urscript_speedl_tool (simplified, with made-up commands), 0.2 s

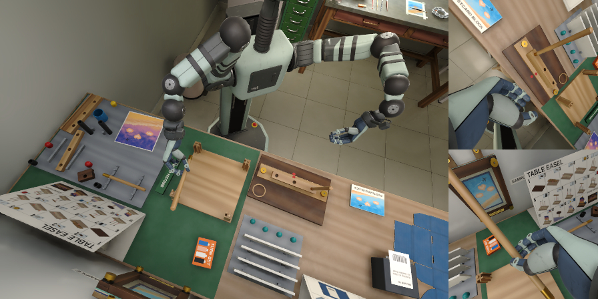R -110 680 234, 59 60 -54, -81 43 -40, 9, tips 13 28 105, 20 50 105, 5 49 105, -9 37 47. L 447 718 391, -96 28 -1, -27 -91 32, 20, tips 12 -23 105, 18 -55 105, 3 -55 105, -10 -56 102. Base. Camera 962, 3 91 42, 100 -3 0

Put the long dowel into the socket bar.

right: speedl(in_tool([0.091, -0.154, 0.123, 0.25, 0.22, -0.20]), a=5)
right: rq_move(255)
right: set_thumb([0.000, 0.000, 0.000])
right: set_index([0.000, 0.000, 0.000])
right: set_middle([0.000, 0.000, 0.000])
right: set_ring([0.000, 0.000, 0.000])
left: speedl(in_tool([0.000, 0.000, 0.000, 0.00, 0.00, 0.00]), a=5)
left: rq_move(194)
left: set_thumb([0.000, 0.000, 0.000])
left: set_index([0.000, 0.000, 0.000])
left: set_middle([0.000, 0.000, 0.000])
left: set_ring([0.000, 0.000, 0.000])
set_base([0.000, 0.000, 0.00])
